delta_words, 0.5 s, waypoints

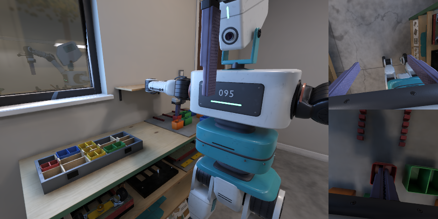R 100 390 1218, -10 99 9, 70 0 71, 2. L 120 30 189, 0 100 0, -72 0 70, 128. Base. Camera 443, 0 26 97, 100 2 0

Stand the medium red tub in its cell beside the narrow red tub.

R up 29 close 2
